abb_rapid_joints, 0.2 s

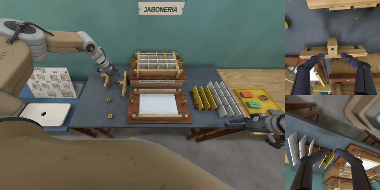R joints 66 79 -74 128 -67 -12 9, 330 -363 132, 28 19 -94, -58 82 0, 16, tips 0 -16 146, 0 16 147. L joints 91 37 -122 65 -44 27 -37, 496 307 77, 10 -36 -93, 96 27 0, 43, tips 0 30 146, 0 -29 146. Torso joints 588. Base. Head 15 57. Camera 85 17 604, 52 14 -84, 26 -97 0
T_ROB_R: MoveAbsJ [66.3,79.1,-73.6,127.9,-67.1,-12.0,9.2], vmax, fine, tool0;
T_ROB_R: g_MoveTo 15.8;
T_ROB_R: Set_thumb [0.0,-16.5,145.7];
T_ROB_R: Set_index [0.0,15.9,146.8];
T_ROB_L: MoveAbsJ [91.2,37.0,-122.0,64.9,-43.6,27.5,-37.2], vmax, fine, tool0;
T_ROB_L: g_MoveTo 42.8;
T_ROB_L: Set_thumb [0.0,30.2,146.3];
T_ROB_L: Set_index [0.0,-29.2,146.4];
Set_torso [587.6];
Set_base [0.0,0.0,0.0];
Set_head [15.0,57.0];

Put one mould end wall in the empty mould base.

T_ROB_R: g_MoveTo 15.5;
T_ROB_R: Set_thumb [0.0,-16.3,145.8];
T_ROB_R: Set_index [0.0,15.6,146.9];
T_ROB_L: MoveAbsJ [91.2,37.1,-121.8,65.3,-43.5,27.0,-36.9], vmax, fine, tool0;
T_ROB_L: g_MoveTo 42.5;
T_ROB_L: Set_thumb [0.0,30.3,146.2];
T_ROB_L: Set_index [0.0,-29.1,146.3];
